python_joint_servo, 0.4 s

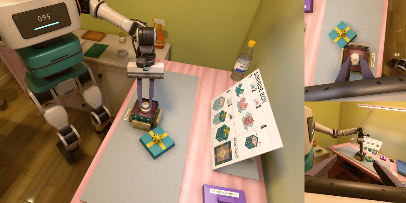R joints -15 35 66 139 -52 88 -33, 280 -252 278, 49 84 -22, 87 -49 8, 128. L joints 69 21 -48 76 -119 98 -5, 606 120 100, 22 -22 -95, -71 -71 0, 28. Torso joints 357. Base. Camera 968 -212 637, -48 49 -73, 70 71 2
right.servo_j([-0.270, 0.617, 1.146, 2.427, -0.906, 1.544, -0.575])
right.gripper.move(0.128)
left.servo_j([1.205, 0.372, -0.836, 1.322, -2.070, 1.709, -0.079])
left.gripper.move(0.028)
torso.move(0.357)
base.move(0.000, 0.000, 0.000)

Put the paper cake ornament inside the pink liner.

left.servo_j([1.122, 0.386, -0.869, 1.326, -2.103, 1.613, -0.093])
left.gripper.move(0.026)
